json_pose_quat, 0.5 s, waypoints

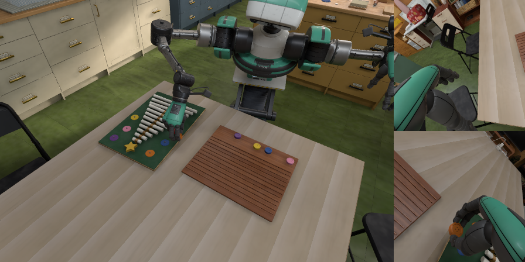R 594 -283 88, 0 1 -100, 99 -10 0, 21, tips 15 29 124, 24 65 125, 6 64 125, -10 42 56, -22 42 50. L 454 366 318, 0 0 -100, -98 -18 0, 96, tips 15 12 123, 21 -106 124, 4 -106 125, -13 -107 122, -28 -104 102. Base. Camera 1214 -52 760, -69 -17 -70, -26 97 2
{"right": {"position": [0.594, -0.283, 0.088], "rotation": [0.003, -0.742, -0.670, -0.003], "gripper": 0.021, "thumb": [0.015, 0.029, 0.124], "index": [0.024, 0.065, 0.125], "middle": [0.006, 0.064, 0.125], "ring": [-0.010, 0.042, 0.056], "little": [-0.022, 0.042, 0.050]}, "left": {"position": [0.454, 0.366, 0.318], "rotation": [0.000, 0.770, -0.638, 0.001], "gripper": 0.096, "thumb": [0.015, 0.012, 0.123], "index": [0.021, -0.106, 0.124], "middle": [0.004, -0.106, 0.125], "ring": [-0.013, -0.107, 0.122], "little": [-0.028, -0.104, 0.102]}, "base": [0.000, 0.000, 0.000]}

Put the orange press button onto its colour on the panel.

{"right": {"position": [0.638, -0.390, 0.075], "rotation": [0.000, -0.772, -0.635, -0.003], "gripper": 0.006, "thumb": [0.017, 0.056, 0.114], "index": [0.022, 0.051, 0.120], "middle": [0.006, 0.052, 0.120], "ring": [-0.010, 0.042, 0.057], "little": [-0.021, 0.042, 0.050]}}
